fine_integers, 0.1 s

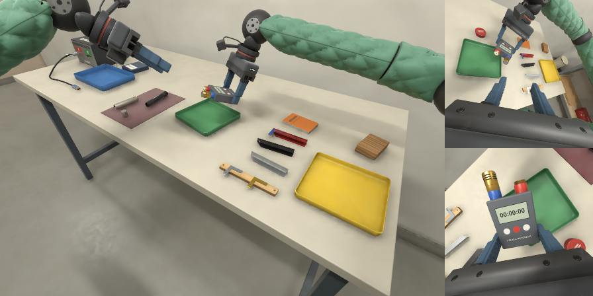R 808 -51 113, -12 36 -93, 93 37 2, 70. L 687 127 250, 15 -77 -62, -83 -44 34, 50. Camera 147 -1 440, 77 -3 -64, -4 -100 0
80841,-5056,11329,-15764,-23331,-3370,6955,68661,12725,25027,20969,-10411,6883,5019

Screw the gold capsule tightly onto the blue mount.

84270,-3003,9921,-15427,-25666,-1525,5957,68534,12991,25081,20973,-10425,6836,5019
